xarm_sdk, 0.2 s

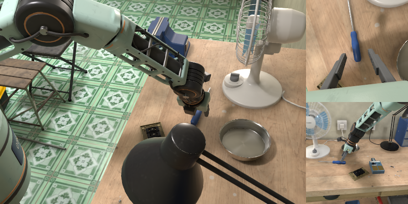R 709 -214 46, 34 26 -91, 60 -80 0, 54. Camera 269 -782 775, 32 65 -69, 87 -49 -5
arm.set_servo_cartesian([708.9, -214.0, 46.1, 180.0, -25.1, 37.2])
arm.set_gripper_position(575)

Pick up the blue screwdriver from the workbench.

arm.set_servo_cartesian([709.2, -210.0, 29.5, 180.0, -25.1, 36.7])
arm.set_gripper_position(341)
